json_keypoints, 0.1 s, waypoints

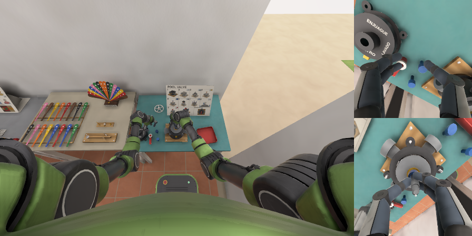R 543 9 921, -3 -3 -100, -70 -71 5, 3, tips 0 -11 144, 12 8 146, -12 11 146. L 556 227 863, -3 5 -100, 53 -85 -6, 45, tips 0 32 145, 12 -31 146, -12 -31 147. Base. Head 0 60. Camera 101 1 1819, 50 0 -87, 0 -100 0
{"right": {"points": [546.7, 12.8, 1041.3, 551.2, 16.9, 920.9, 535.0, 0.5, 921.9], "thumb": [0.0, -10.6, 144.1], "index": [11.5, 7.9, 145.6], "middle": [-11.5, 11.2, 146.0]}, "left": {"points": [559.8, 221.1, 982.3, 572.8, 198.8, 860.7, 538.4, 254.2, 864.4], "thumb": [0.0, 31.8, 145.2], "index": [11.5, -30.8, 146.5], "middle": [-11.5, -30.5, 146.6]}, "base": [0.0, 0.0, 0.000], "head": [-0.001, 1.048]}

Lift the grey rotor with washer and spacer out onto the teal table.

{"right": {"points": [546.5, 12.1, 1043.3, 549.8, 16.0, 923.0, 536.0, 1.7, 923.8], "thumb": [0.0, 7.1, 135.0], "index": [11.5, -6.3, 139.0], "middle": [-11.5, -3.4, 139.3]}, "left": {"points": [572.7, 178.7, 974.2, 594.1, 165.4, 852.6, 540.4, 200.6, 856.3], "thumb": [0.0, 31.5, 145.1], "index": [11.5, -30.5, 146.4], "middle": [-11.5, -29.7, 146.6]}, "base": [-0.1, -0.2, 0.000], "head": [-0.004, 1.049]}
